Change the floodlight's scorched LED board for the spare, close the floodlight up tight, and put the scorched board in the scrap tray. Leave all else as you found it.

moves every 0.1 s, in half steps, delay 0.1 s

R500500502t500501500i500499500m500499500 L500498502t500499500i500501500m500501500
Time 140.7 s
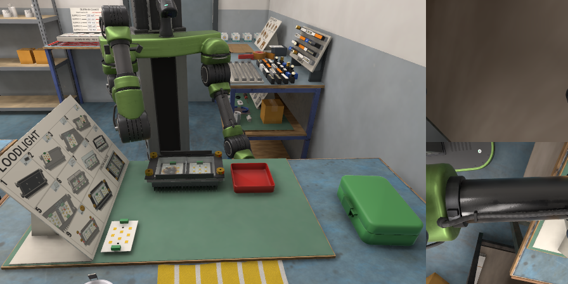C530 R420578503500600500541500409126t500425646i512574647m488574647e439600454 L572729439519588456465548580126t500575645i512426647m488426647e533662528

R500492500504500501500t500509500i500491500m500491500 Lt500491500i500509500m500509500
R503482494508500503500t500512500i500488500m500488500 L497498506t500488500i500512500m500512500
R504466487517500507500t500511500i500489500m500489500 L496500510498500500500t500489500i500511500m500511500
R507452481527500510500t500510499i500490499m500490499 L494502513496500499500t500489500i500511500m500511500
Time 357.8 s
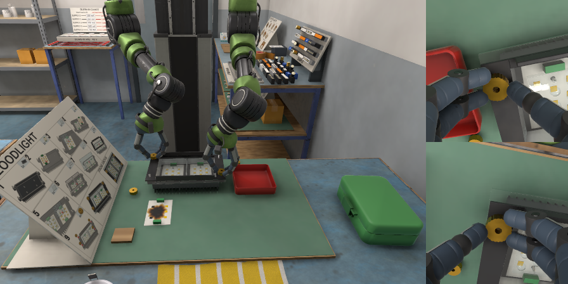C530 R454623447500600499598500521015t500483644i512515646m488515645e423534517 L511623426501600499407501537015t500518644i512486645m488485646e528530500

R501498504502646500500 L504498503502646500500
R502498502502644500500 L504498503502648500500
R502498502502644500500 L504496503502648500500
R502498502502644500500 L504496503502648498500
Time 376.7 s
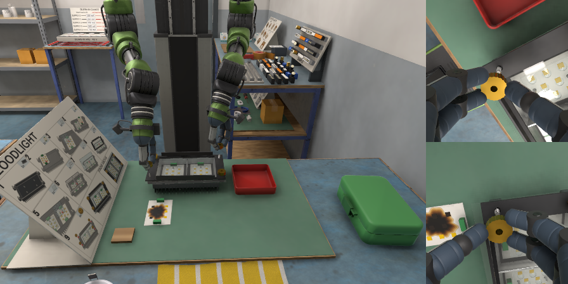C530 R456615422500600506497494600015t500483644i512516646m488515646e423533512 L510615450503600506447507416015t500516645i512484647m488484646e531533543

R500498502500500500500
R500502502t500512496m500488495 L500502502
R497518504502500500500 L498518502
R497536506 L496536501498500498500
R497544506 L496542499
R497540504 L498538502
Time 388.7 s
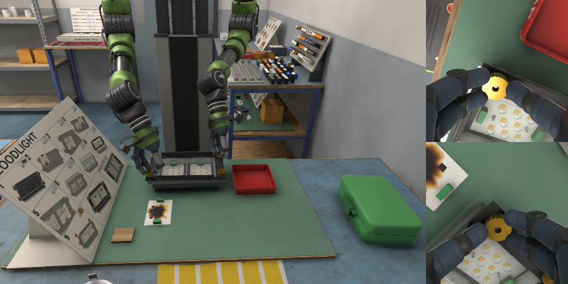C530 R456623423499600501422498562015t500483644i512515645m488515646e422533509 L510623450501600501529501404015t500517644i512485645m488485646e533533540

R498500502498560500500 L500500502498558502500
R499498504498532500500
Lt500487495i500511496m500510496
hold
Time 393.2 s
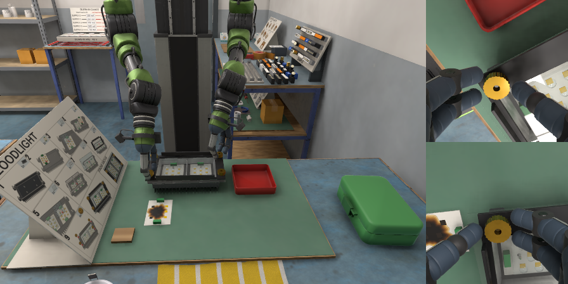C530 R456623423500600500496500600026t500478645i512521647m488521647e423533513 L510623451501600500447500415027t500522646i512479646m488479646e531532544

Rt500504500i500495500m500495500 Lt500494500i500504501m500504501
Lm500505500
Rt500504500i500495500m500495500 Lt500498500i500506500m500506500
Rt500501500i500499500m500499500 Lt500497499i500502499m500502499
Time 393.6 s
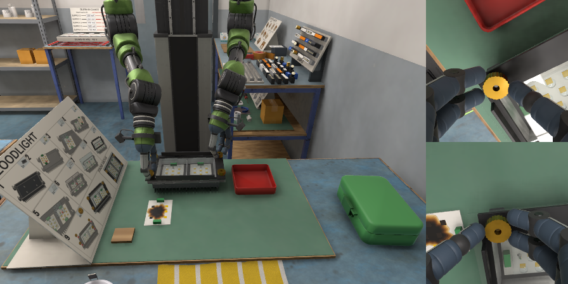C530 R456623423500600500496500600019t500481645i512517647m488517647e423533513 L510623451501600500447500415020t500519646i512482647m488482647e531533544

Rt500506498i500496498m500495498 Lt500492497i500505498m500505498
Rt500511496i500493497m500491497 Lt500487494i500508496m500508496
Rt500513495i500491497m500490496 Lt500486493i500508496m500509496
Lt500485493i500509496m500510496
R501498504500524500500t500512495m500489496 L501498504500524500500
R499498504500558500500t500510497i500494498m500491497 L501498504500558500500t500486495
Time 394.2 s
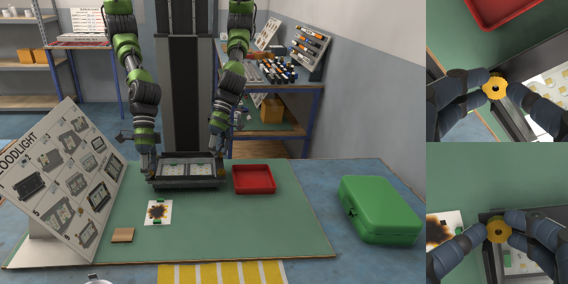C530 R456623423500600501496499600015t500483645i512515646m488516646e423533513 L510623451501600500447500415015t500517644i512485646m488484646e531533544

R499498504500586500500t500511496i500493498 L501498504500586500500
R499498504500610500500t500512495i500492497m500490496 L501500504500610500500m500509497
R499498504500628502500t500511496i500494498m500491497 L501498504500628502500
R499498504500640502500t500513495i500493497m500490496 L502498502502642502500
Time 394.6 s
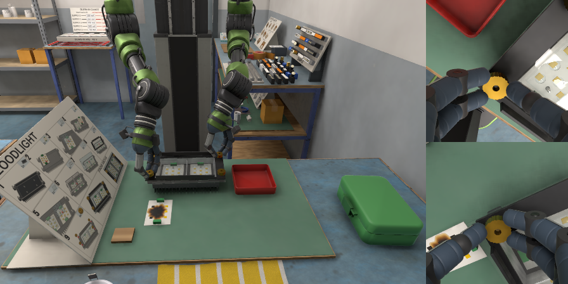C530 R456623423501600501539499592015t500482645i512514646m488515646e426533509 L510623451501600500416501445015t500517645i512485645m488485646e529533540

R500498502500646502500t500514494i500492497m500489496 L502498502502646502500
R500498502500646502500t500513495i500493497m500490496 L502498502502648500500
R500498502502646502500t500514495i500492497m500489496 L502498502502648500500
R499498504502646502500i500491497m500488496 L502498502502648500500
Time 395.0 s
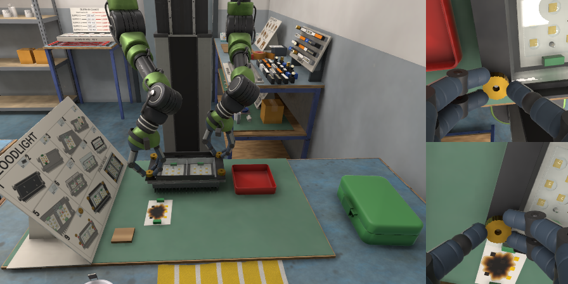C530 R456623423502600500595499530015t500483644i512514646m488515646e434529496 L510623451500600499404501528015t500517645i512485645m488485646e528534527

R500496502502646502500 L501498504502646500500
R500498502502646500500t500514494 L502498502502646500500
R500498502502646500500t500512495i500492497m500489496 L502498502502646498500t500488495i500508497m500508497
R500498502502646500500t500514494i500491496m500488495 L502498502502646498500t500487495
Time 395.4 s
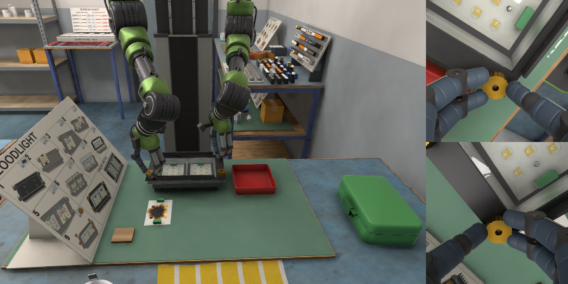C530 R456623423501600499584499445015t500483644i512514646m488516646e439521480 L510623451499600499461501592015t500517644i512485645m488485646e527533515

R500496502502646500500i500491497 L500498502502646498500i500509497m500509496
R500498502500646500500 L500498502502646498500t500488496i500508498m500508497
R498498502500646500500m500487495 L500498502500646498500t500492497i500506498m500506498
R500498502500646498500 L500498502500646498500t500491497
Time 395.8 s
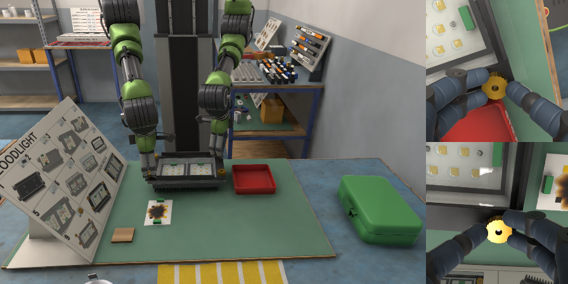C530 R456623423500600499511499401015t500483644i512514646m488516646e435518474 L511623451499600500547500588015t500517644i512484646m488485646e524532512

R498498502500646498500 L500498502500646500500t500489496i500508497m500508497
R498498502498648498500 L500498502500646500500t500487495i500509497m500509496
R500498502498648500500 L500498502500646500500m500510496
R500498502498648500500 L500498502498646500500
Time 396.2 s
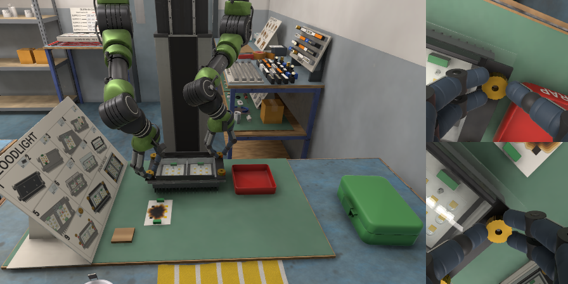C530 R456623423499600500430499428015t500483644i512514646m488516646e427525484 L511623451499600501598501520015t500517645i512484646m488484646e525534520

R497498504498646498500 L500500502498646500500
R497498504498646498500 L497500504498646500500
R497498504496646499500 L497498504498644500500
R499498504496632499500 L499498504498630502500
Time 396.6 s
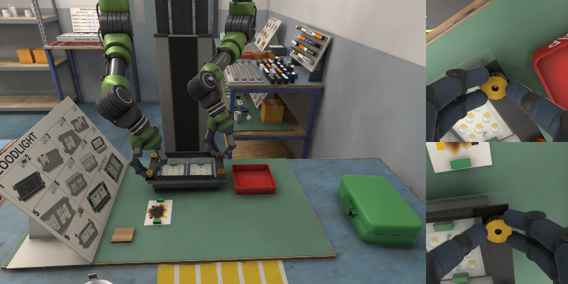C530 R456623423499600501400499509015t500483644i512514646m488515646e423531501 L511623450500600502577501436015t500517644i512484646m488485646e531534533

R497498504496614499500 L499498504498610502500
R498500502496598501500t500514495i500490496m500490496 L499500506498596502500
R498500502496576501500 L499500504498572502500
R498498502496544501500 L499500504498542502500
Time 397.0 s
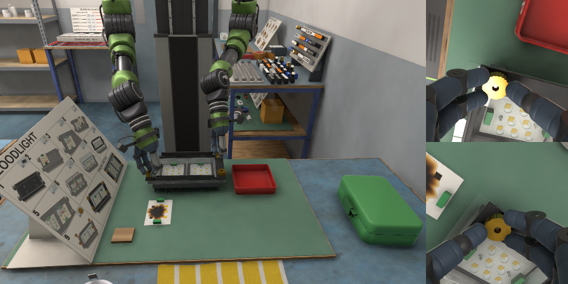C530 R456623423500600502432498573014t500482644i512514646m488514646e422533511 L510623450501600501515501401015t500517645i512485646m488485645e534533542

hold
hold
hold
hold
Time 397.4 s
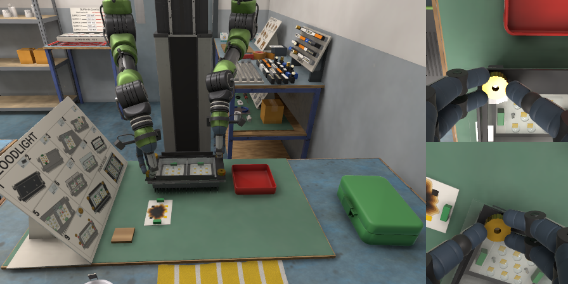C530 R456623423500600501447499585014t500482645i512514646m488514645e422533513 L510623450501600499496499400015t500517644i512485646m488485645e533532544

R498494502t500508497i500495498m500496498 L501494504t500493498i500504499m500505499
R498490502498498500500t500499500i500499500m500499500 L501490504502498502500t500499500i500501500m500501500
R498482502498484500500t500498500i500501500m500501500 L501484504502484502500t500501500i500499500m500499500
R500476502500466500500t500498500i500503500m500502500 L501478504500466502500t500503500i500497500m500498500
R500476502500438500500t500498500i500503500m500503500 L499480504500436500500m500497500
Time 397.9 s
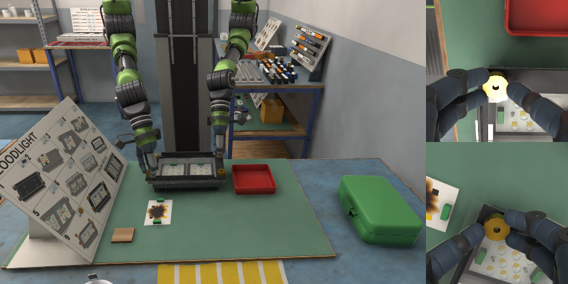C530 R456622423500600501445499584018t500480645i512515646m488515646e421533514 L510622451501600500499500400016t500517645i512485646m488484646e534532545

R500484502500412500500t500499500i500505500m500505500 L500486502500412500500t500503500i500496500m500496500
R500492500498392500500t500499500i500504500m500505500 L500492498500392500500t500502500i500497500m500497500
R500496498498376498500m500504501 L500496498498378500500t500502500
R500498500500368498500t500499501i500502501 L498496498498368498500i500498501m500498501
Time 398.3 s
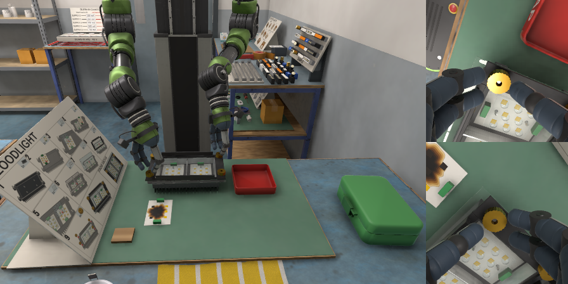C530 R456619424499600501413499550023t500479645i512519646m488519646e421533510 L511619451500600501544501410023t500521645i512481646m488481646e534533541

R502496500500364498500 L498498500500362498500
R500496502500362498500 L500498502500362500500
R500498502500362500500 L499498504500362500500
R499498504502362500500 L499498504502362500500
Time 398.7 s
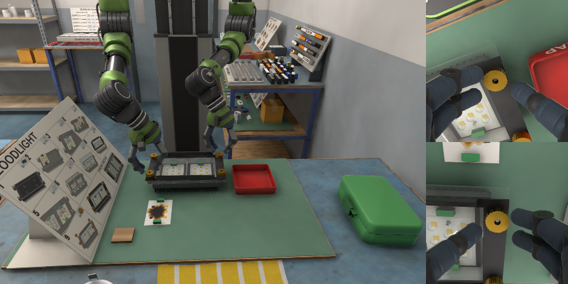C530 R456619423500600499404499471026t500478646i512521647m488521647e423530497 L511619451500600500596500470026t500522645i512479647m488479647e529534530

R499498504502362502500 L499498504502362500500
R499496504502362502500 L500498502502362500500
R500498502502362500500 L500498502502362500500
R500498502502362500500 L500498502500362502500
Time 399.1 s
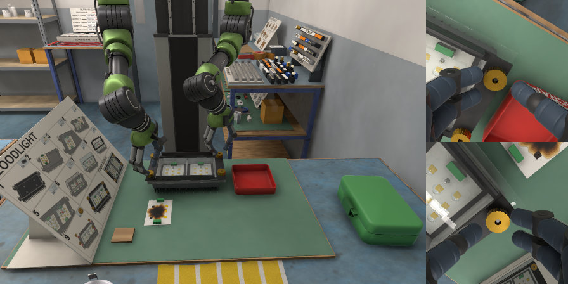C530 R456619423500600499458499409026t500478646i512521647m488521647e429524483 L511619451500600499586500551026t500522645i512479647m488479647e525533518

R498498502502362500500 L499500504500364502500
R499496504500362502500 L499498504500364502500
R499496504500364502500 L500498502502364502500
R499498504500364502500 L500498502502362502500
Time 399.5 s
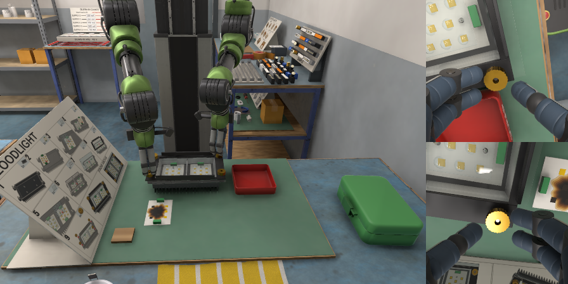C530 R456619423501600499539499408026t500478646i512521647m488521647e435521478 L510619451500600499519501598026t500522645i512479647m488479647e525533514

R500498502500364500500 L500498502502362500500
R498498502500362500500 L500498502502362500500
R498498502500362500500 L498498502502362500500
R498500502500362502500 L497500504500362502500
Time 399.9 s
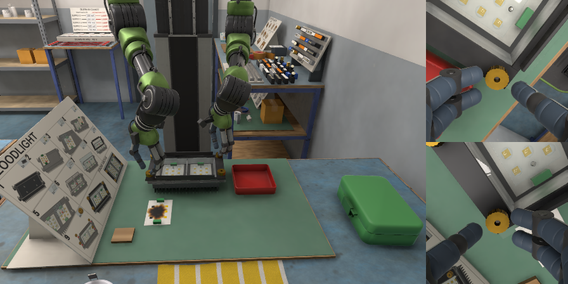C530 R456619423501600500594499467026t500478646i512521647m488521647e437525487 L510619451500600499440501580026t500522645i512479647m488479647e528533518

R500502502498362502500 L497502504500364502500
R498510502498388502500 L499510504500388502500
R497522504498432500500 L500520502500432500500
R500524502 L500524502
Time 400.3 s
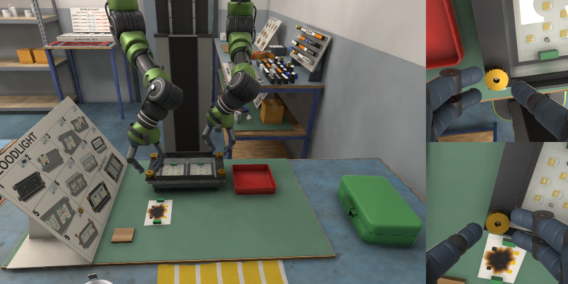C530 R456620423500600501589499546026t500478646i512521647m488521647e431530500 L510620451500600500401500512026t500522645i512479647m488479647e529534530

L500518500498494500500
hold
R500500500
hold
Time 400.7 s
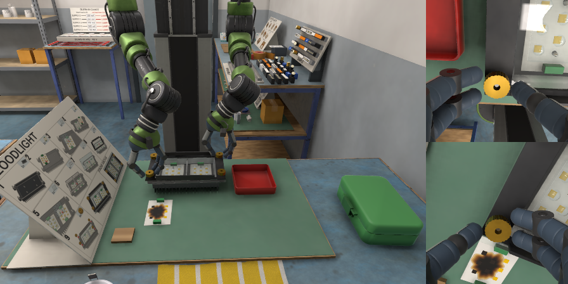C530 R456623423500600500583499556026t500478646i512521647m488521647e431530501 L510623451500600500400500499026t500522645i512479647m488479647e529534531

hold
hold
hold
R498500502
